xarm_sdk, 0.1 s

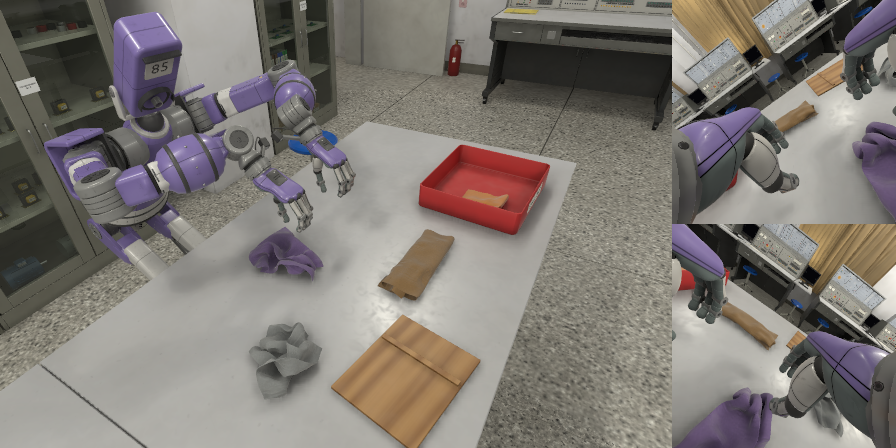R 648 -43 953, 11 3 -99, 99 2 11, 42, tips 15 19 124, 21 75 125, 4 75 125, -13 76 121. L 652 117 952, 10 -4 -99, -99 6 -11, 42, tips 15 -19 125, 21 -75 125, 4 -75 125, -12 -76 121. Base. Camera 1193 -695 1543, -45 68 -59, 85 53 -4
right.set_servo_cartesian([648.4, -43.4, 952.5, 173.9, -1.8, 91.1])
right.set_gripper_position(369)
right.move_thumb(14.9, 18.7, 124.1)
right.move_index(20.8, 75.3, 125.4)
right.move_middle(3.8, 75.3, 125.1)
right.move_ring(-12.5, 75.9, 121.3)
left.set_servo_cartesian([651.9, 116.6, 952.1, -173.9, -1.9, -93.4])
left.set_gripper_position(369)
left.move_thumb(15.2, -18.6, 124.6)
left.move_index(20.8, -75.4, 125.2)
left.move_middle(4.0, -75.1, 125.4)
left.move_ring(-12.3, -75.5, 121.5)
base.move(0.0, 0.0, 0.0)

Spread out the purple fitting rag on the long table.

right.set_gripper_position(372)
right.move_thumb(14.9, 18.8, 124.1)
right.move_middle(3.8, 75.6, 125.2)
left.set_servo_cartesian([652.1, 116.9, 952.2, -173.9, -1.9, -93.4])
left.move_thumb(15.3, -18.7, 124.6)
left.move_index(20.9, -75.9, 124.9)
left.move_ring(-12.2, -75.2, 121.3)
base.move(-4.7, -10.8, 0.0)
